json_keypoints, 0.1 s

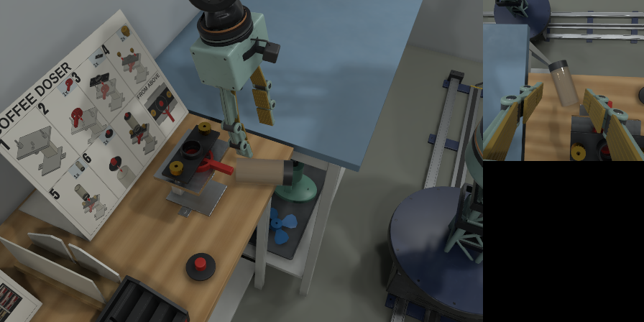R 608 428 961, -20 -7 -98, 9 99 -9, 82. Camera 368 1021 1629, 27 -58 -77, -91 -41 0
{"arm": {"points": [632.5, 436.5, 1078.0, 603.6, 377.1, 965.5, 613.3, 478.6, 956.0]}}

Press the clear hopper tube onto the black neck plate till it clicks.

{"arm": {"points": [628.3, 434.2, 1046.1, 609.6, 373.7, 932.0, 592.4, 474.6, 927.3]}}
